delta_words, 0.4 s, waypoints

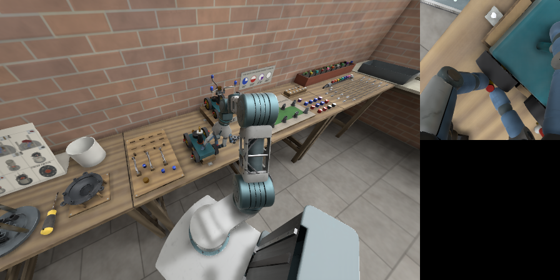R 48 631 565, -16 99 -7, -45 -1 89, 9, tips 0 -15 157, 103 0 153, 0 13 157, -98 0 156. Base. Head -54 46. Camera 1558, 0 72 69, 100 0 0

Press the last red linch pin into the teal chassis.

R right 0 tipaway 0 open 4t500499499i498500501m500502499r499500500 B500500500
